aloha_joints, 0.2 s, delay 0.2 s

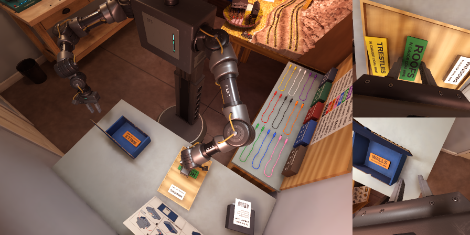R joints 73 39 -86 99 -68 -14 -71, 546 -202 181, 17 26 -95, 60 -79 -11, 36. L joints 69 51 -111 88 -52 -12 45, 451 419 28, 0 0 -100, 99 16 0, 45. Torso joints 926. Base. Camera 663 536 1088, -36 -32 -88, -63 78 -3
[1.207, 0.889, -1.939, 1.532, -0.911, -0.203, 0.782, 0.41, 1.281, 0.673, -1.492, 1.726, -1.182, -0.238, -1.246, 0.33, 0.926, 0.000, 0.000, 0.000]

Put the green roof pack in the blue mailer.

[1.353, 0.879, -1.940, 1.727, -1.056, -0.220, 0.947, 0.35, 1.281, 0.674, -1.492, 1.722, -1.180, -0.236, -1.250, 0.33, 0.926, 0.000, 0.000, 0.000]
